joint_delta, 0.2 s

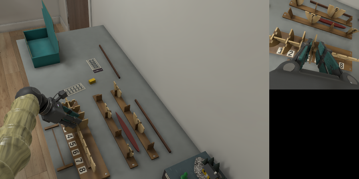R joints 131 65 35 139 47 64 94, 618 -319 113, 60 -10 -79, -17 -99 0, 22. Torso joints 585. Camera 374 -966 948, 47 55 -69, 80 -59 8

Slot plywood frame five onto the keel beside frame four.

R511477516480542529529500
